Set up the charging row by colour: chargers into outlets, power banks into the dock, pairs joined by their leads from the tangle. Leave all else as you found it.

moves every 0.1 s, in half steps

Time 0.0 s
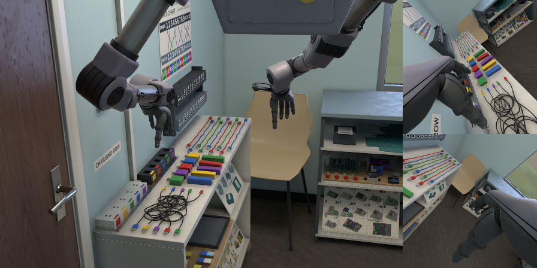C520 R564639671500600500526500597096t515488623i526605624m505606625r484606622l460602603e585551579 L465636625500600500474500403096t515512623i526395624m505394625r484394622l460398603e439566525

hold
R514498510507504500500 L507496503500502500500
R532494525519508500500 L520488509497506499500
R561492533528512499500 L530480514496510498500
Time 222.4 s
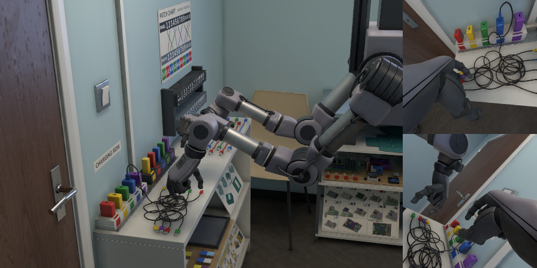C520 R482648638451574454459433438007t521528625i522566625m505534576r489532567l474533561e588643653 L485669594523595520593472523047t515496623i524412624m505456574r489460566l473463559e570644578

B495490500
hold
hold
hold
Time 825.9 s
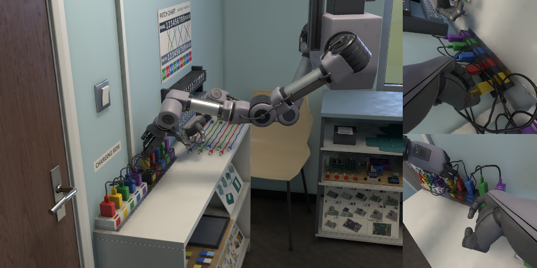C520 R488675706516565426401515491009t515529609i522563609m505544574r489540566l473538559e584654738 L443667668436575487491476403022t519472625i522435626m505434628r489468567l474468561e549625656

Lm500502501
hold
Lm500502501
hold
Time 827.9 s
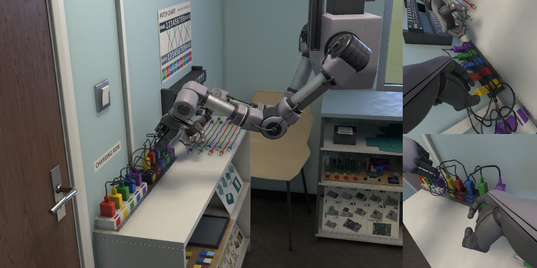C520 R488675707516565426401515491009t515529609i522563609m505544574r489540566l473538559e584654738 L458658662435575487492476403021t519472625i522435625m505437629r489468567l474468561e559636656

L559480458
L563480453
L543486466
hold
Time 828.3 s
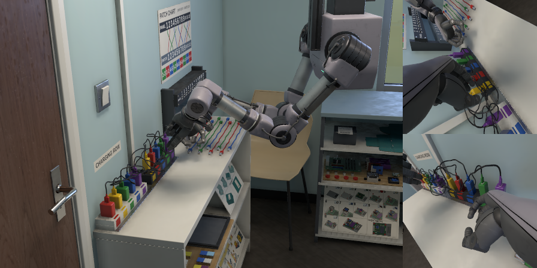C520 R488675706516565426402515491009t515529609i522563609m505544574r489540566l473538559e584654738 L469654654435575487492476403021t519472625i522435625m505437629r489468567l474468561e566643652

hold
L498500501
Rt500498500i500502501 L502502496t496525500i502481501m500513489r499493498l499495499
R505494504497502502500t500494500i500506501 L513508475491506501500t496530500i503470501m500523461
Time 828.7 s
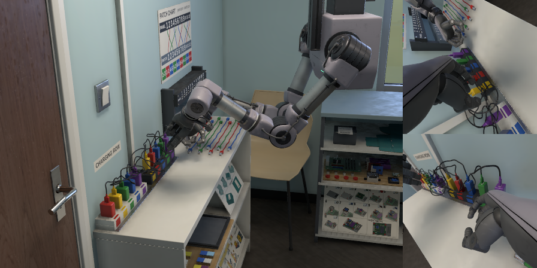C520 R488675707516565426401515491011t515528609i522564610m505544574r489540566l473538559e584654738 L469654654435575487491476403034t517484626i523424627m505446622r489463566l474465560e566643651

R507486507495502503500t500491500i501509500 L522514453482512504500t497529499i503471500m500514450r499494500
R510482512493504504500t500490500i501510500 L534518434475518506500t499518499i502481499m500503462r500498501
R512480511493504504500t500489502i501511502 L541520427473520505500t499513498i501488498m500498484
R513478513492504505500t500489507i501511507 L545522422471522506500
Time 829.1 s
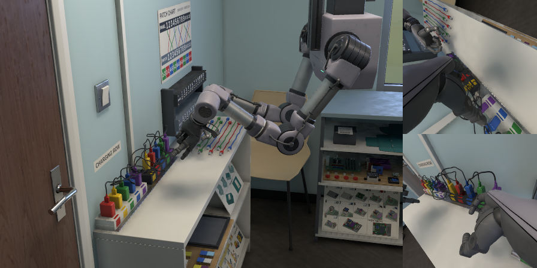C520 R490671709512562423401511494030t515515610i524578612m505544574r489540566l473538559e587655740 L476658640430570482480458411069t515510624i526397625m505457575r489460566l473463560e570647644

R514476515492504505500t500489511i501511511 L545522422469522507500t500504499
R515472516491504508500t500491512i500509512 L548522418468522506500m500500499
R515472516491504508500t500490508i501509508 L547520421468522506500
R514474515492506505500t500490504i501509504 L545518422468522506500
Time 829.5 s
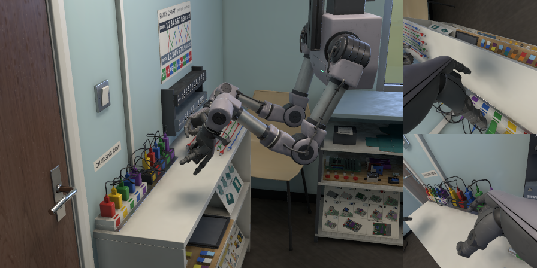C520 R493665712506557418400506496051t515502623i525592625m505544574r489540566l473538559e592657743 L486662623424561480469438428072t515513623i526395625m505457574r489460566l473463560e580651632

R513476513492504505500t500490502i501510501 L546518424468522506500
R514478510492504505500t500489500i501510500 L544516427470522505500
R512478511493502504500t501491499i501507499 L542512436472522504500
R511482510495502503500t500495498 L534508448476520503500
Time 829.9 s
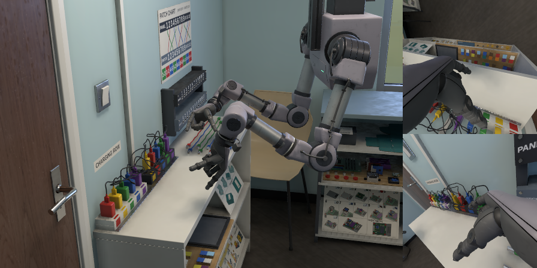C520 R495660714502553415400502499070t515489624i526604625m505544574r489540566l473538559e596659747 L495665608418554480461423449072t515513623i526395625m505457574r489460566l473463560e592653619

R507484507495502503500 L527506460481516503500
R505490504t500499500 L515502479488508500500
R503496501498500501500t500499500
L498500501
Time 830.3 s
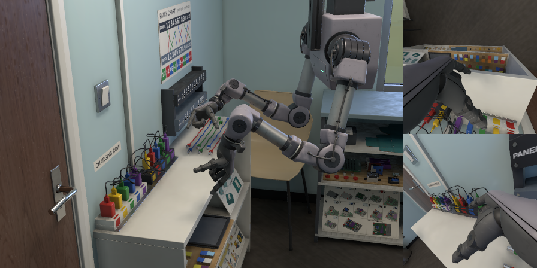C520 R496658715501552414400501500072t515488623i526604625m505544574r489540566l473538559e598659748 L498665604417552481459420456072t515513623i526395625m505457574r489460566l473463560e597653614

hold
hold
hold
hold
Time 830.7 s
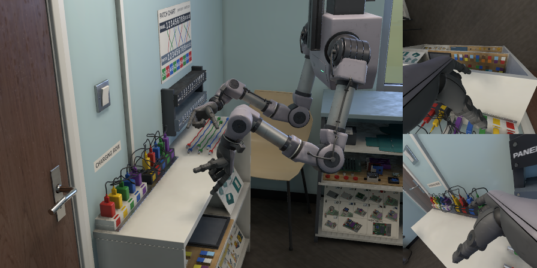C520 R496658715501552414400501500072t515488623i526604625m505544574r489540566l473538559e598659748 L498665604417553481459420456072t515513623i526395625m505457574r489460566l473463560e597653614

hold
hold
hold
hold
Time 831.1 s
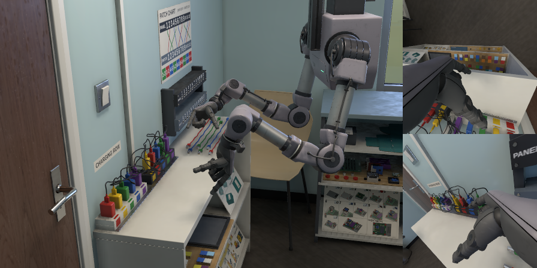C520 R496658715501552414400501500072t515488623i526604625m505544574r489540566l473538559e598659748 L498665604417553481459420456072t515513623i526395625m505457574r489460566l473463560e597653615

hold
hold
hold
hold
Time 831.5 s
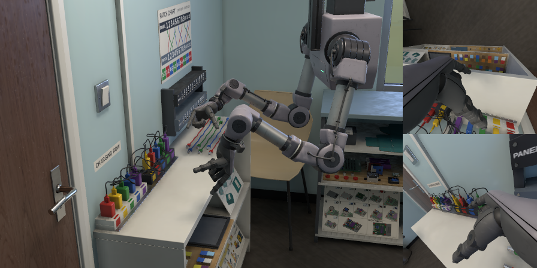C520 R496658715501552414400501500072t515488623i526604625m505544574r489540566l473538559e598659748 L498665604417553481459420456072t515513623i526395625m505457574r489460566l473463560e597653615

done
